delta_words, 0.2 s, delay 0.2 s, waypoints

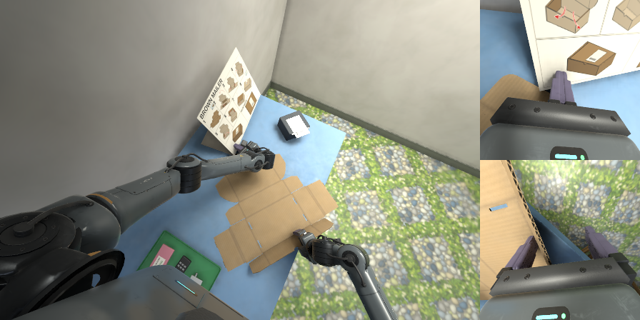R 270 862 -50, -2 100 6, 42 6 -91, 94. L -16 838 400, -61 56 56, 67 -1 74, 0. Base. Camera 1674, 0 93 36, 100 0 0

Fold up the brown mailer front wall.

R left 1 down 12 near 10 tipnear 4 tipright 2 L left 2 down 1 near 7 tipaway 0 open 1 B500500500
